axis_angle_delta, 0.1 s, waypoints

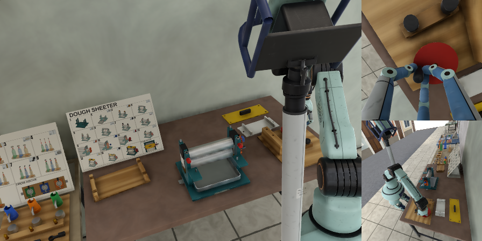R 478 -267 64, -14 11 -98, 81 58 -5, 10, tips 0 -19 147, 8 5 145, -2 10 142. Base. Camera -491 597 978, 80 -21 -57, -31 -95 -10

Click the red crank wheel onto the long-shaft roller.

position: 0.0 0.0 -0.1; rotation: -0.23 -0.81 -0.54 0.7; gripper: 1.1; thumb: 0.0 -0.2 0.0; index: 0.2 0.2 0.0; middle: -0.2 0.2 0.0
base: 0.0 0.0 0.0
